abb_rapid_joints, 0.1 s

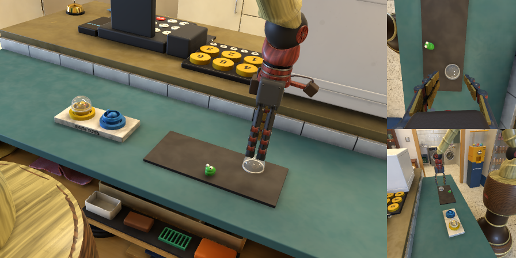R joints 24 30 31 79 1 39 -120, 606 -253 88, 0 1 -100, 100 10 0, 69. Torso joints 243. Camera -111 -365 568, 78 31 -55, 42 -91 8
MoveAbsJ [24.0,30.0,30.8,79.4,0.7,39.5,-120.1], vmax, fine, tool0;
g_MoveTo 68.7;
Set_torso [243.0];

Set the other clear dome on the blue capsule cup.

MoveAbsJ [24.0,30.7,31.2,79.2,0.3,38.5,-119.8], vmax, fine, tool0;
